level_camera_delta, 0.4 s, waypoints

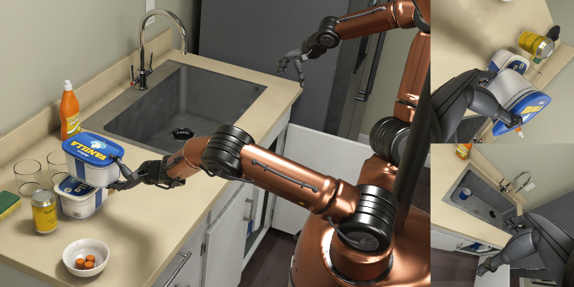R 292 793 1605, 0 100 0, -64 0 77, 81, tips 13 -10 103, 18 89 104, 3 90 105, -11 90 102. L -223 956 1301, -84 -17 52, 15 -99 -7, 81, tips 10 1 104, 19 -104 97, 3 -102 101, -11 -101 98. Camera 1138, 4 55 84, 100 -7 0

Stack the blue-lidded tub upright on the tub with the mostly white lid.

R500500500 L495500501501500501496t499487502i499505503m500511503r500508503
